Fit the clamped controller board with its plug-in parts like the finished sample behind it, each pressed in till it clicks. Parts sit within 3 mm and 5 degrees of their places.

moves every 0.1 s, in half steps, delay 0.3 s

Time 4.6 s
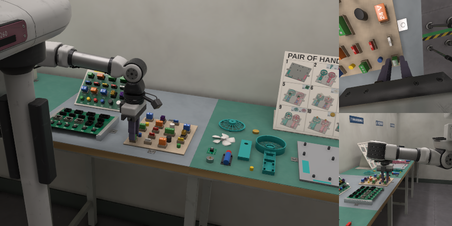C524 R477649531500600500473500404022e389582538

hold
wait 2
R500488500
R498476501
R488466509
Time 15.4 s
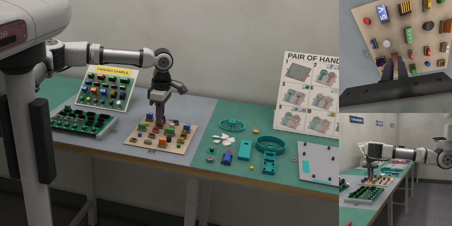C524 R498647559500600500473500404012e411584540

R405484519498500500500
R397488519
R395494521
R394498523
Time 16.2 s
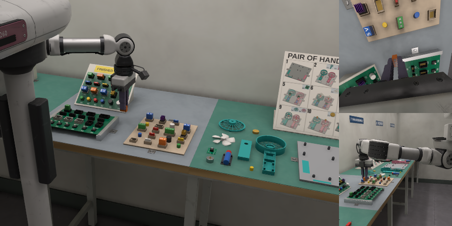C524 R462638566500600500473500404012e379580535

R405506519
R416508517
R433508513
R451510509
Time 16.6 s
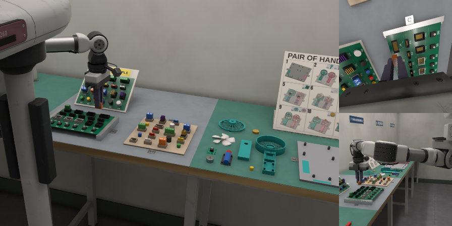C524 R439639570500600500473500404012e361581527

R470512505
R487514503
R496508501
hold
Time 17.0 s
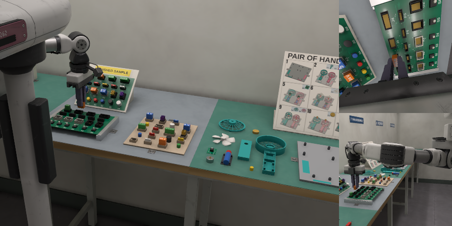C524 R424641573500600500472500404012e352582521

hold
R502500500
hold
hold
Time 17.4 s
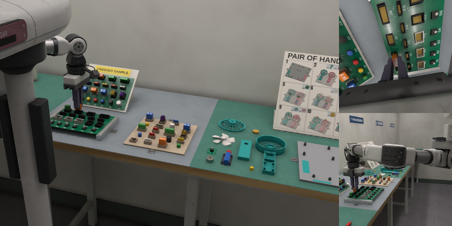C524 R422642573500600500473500404012e351583520

hold
R500506500
R500510502
R500514502
R500516500
R500520500
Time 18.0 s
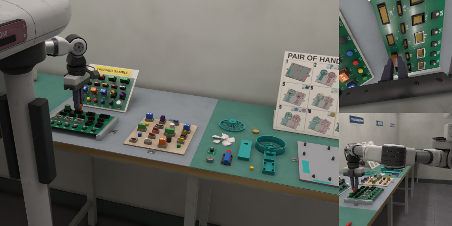C524 R422643573500600500473500404012e351583520

R500526500
R499530498
R499536498
R499530498
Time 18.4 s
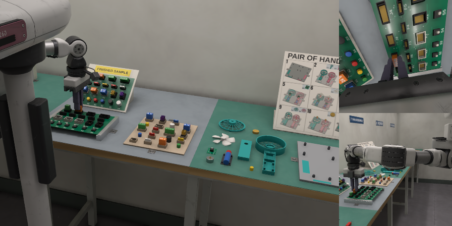C524 R422644573500600501473501404012e351584520

hold
R498520500
R500510500
R500502500
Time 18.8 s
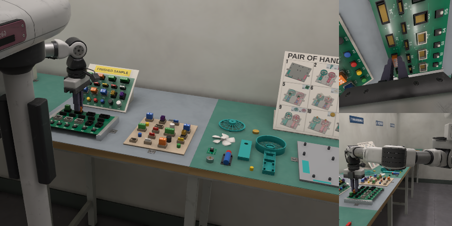C524 R422645573500600501473501404012e351584520

R500498500
hold
R500496500
hold
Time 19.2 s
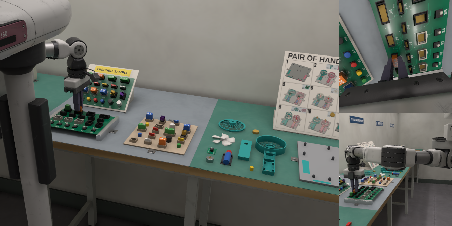C524 R422645573500600500473500404012e351584520

hold
hold
R500500500
hold
hold
hold
R500500500500500500510
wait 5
R500494500
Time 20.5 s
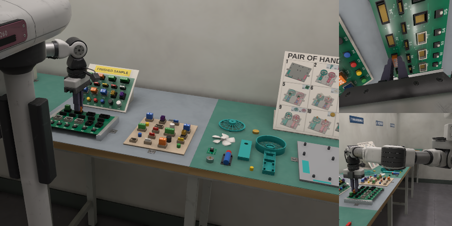C524 R422645573500600500473500404012e351584520

R500482500
R509476496
R529478488
R554484482
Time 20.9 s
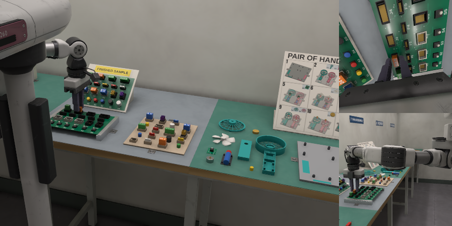C524 R422645573500600500473500404022e351584520

R571488475
R583492470
R592496466
R596498465
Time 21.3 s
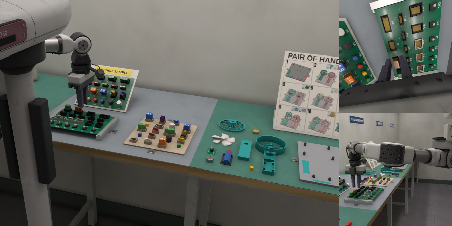C524 R428640571500600500473500404022e354581522

R599498463
R599500463
R599504463
R594506466
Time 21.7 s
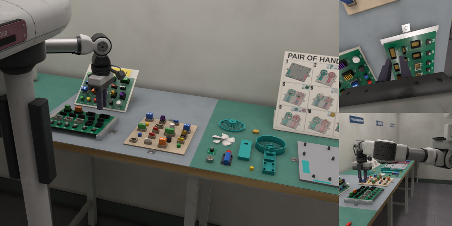C524 R448639564500600500473500404022e366579529

R585508468
R572510474
R556512478
R539514484
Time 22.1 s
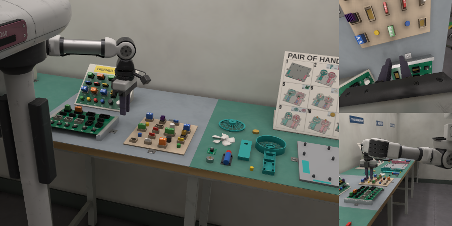C524 R469640557500600500473500404022e383579536

R520516492
R509514498
hold
hold
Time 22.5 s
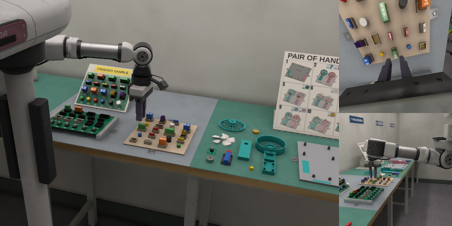C524 R482642552500600500473500404022e394580539

hold
hold
hold
R498514500
R498528500
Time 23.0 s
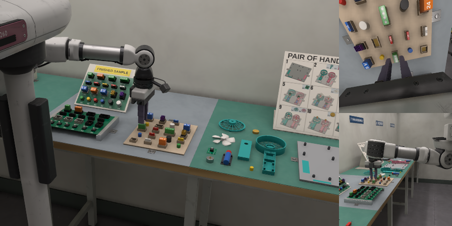C524 R483644552500600500473500404022e395581539

R500526500
R500516500
R500508500
hold
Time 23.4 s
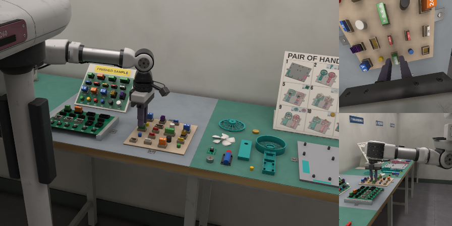C524 R483648552500600500473500404022e395582539

hold
R500500500500500500478
hold
hold
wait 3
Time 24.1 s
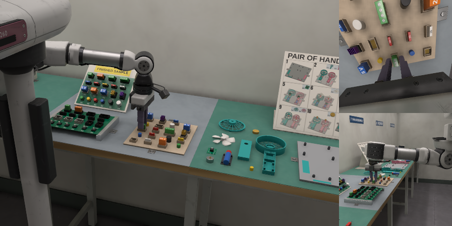C524 R483649552500600500472500404022e395583539

hold
hold
R500488500
R498476501
R484466507
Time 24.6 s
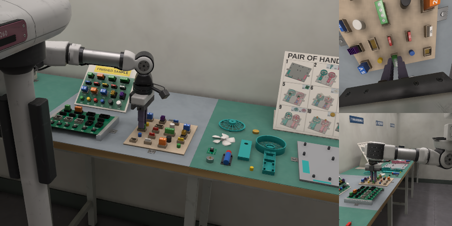C524 R483649552500600500472500404012e395583539

R466462515
R441468523
R425476530
R412484535e425498479
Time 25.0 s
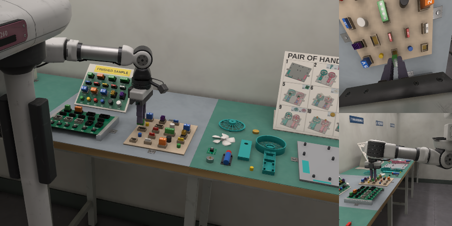C524 R481644553500600500473500404012e394581539

R403490537e420502473
R401496537e424508472
R403500537e427506469
R410506535
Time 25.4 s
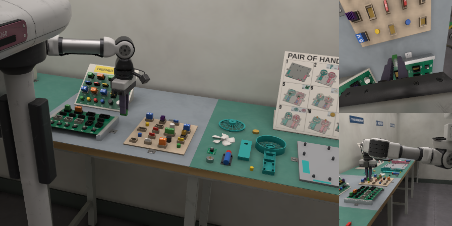C524 R463639559500600500473500404012e380579535

R421508531
R439510525
R453512518
R473514510
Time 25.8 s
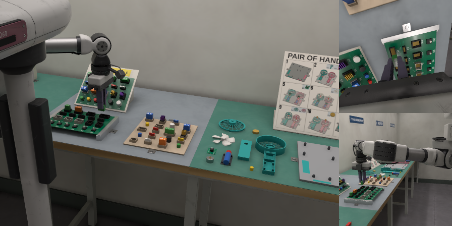C524 R443639567500600500472500404012e364580529

R488512506
R498508501
hold
hold
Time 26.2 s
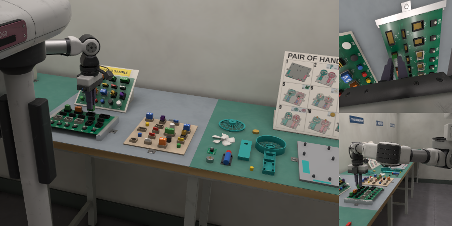C524 R434642570500600500473500404012e358581525

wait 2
R500504500
R500510500
R500514500
R500516500
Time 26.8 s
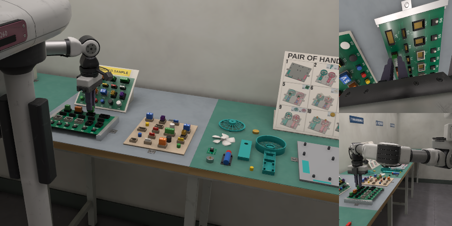C524 R434643570500600500473500404012e358582525

R498520500
R498526500
R498530500
R498536500
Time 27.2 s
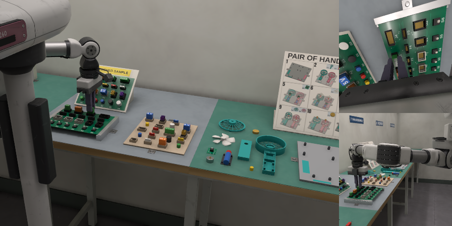C524 R434644570500600501472501404012e358583525

R498530500
hold
R498520500
R498510500
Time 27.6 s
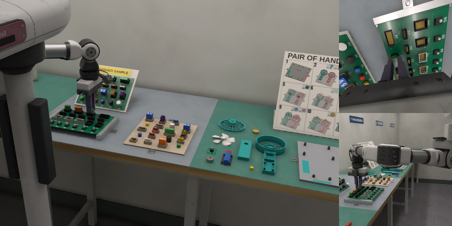C524 R434645570500600501472501404012e358584525

R500502500
R500498500
R500496500
hold
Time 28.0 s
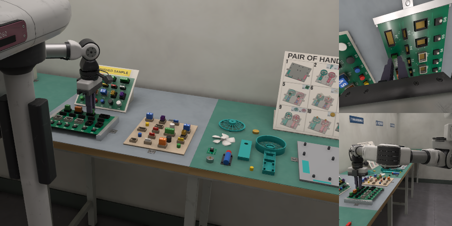C524 R434645570500600501472501404012e358583525

hold
hold
hold
R500500500
hold
hold
hold
R500500500500500500510
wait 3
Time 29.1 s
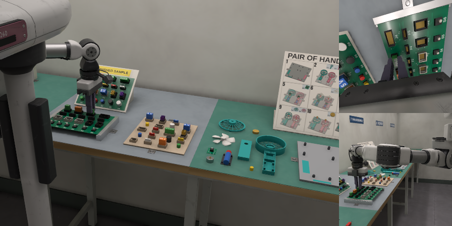C524 R434645570500600500472500404012e358583525

R500494500
R500482500
R509474496
R529478488
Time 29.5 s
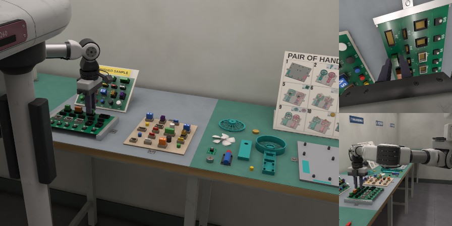C524 R434645570500600500472500404022e358583525

R554484482
R573488476
R585492470
R594496466
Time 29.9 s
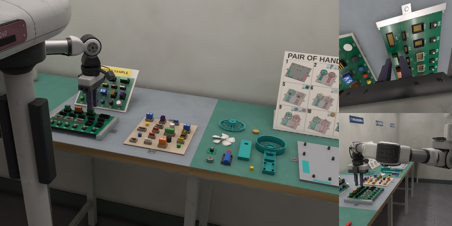C524 R437641569500600500472500404022e359581526

R600498466
R601500464
R601500464
R601500464
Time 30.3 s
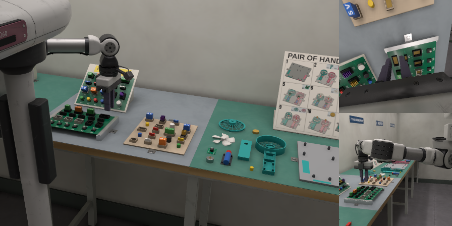C524 R455639563500600500472500404022e372579532

R601500464
R601502464
R596506467
R587510469
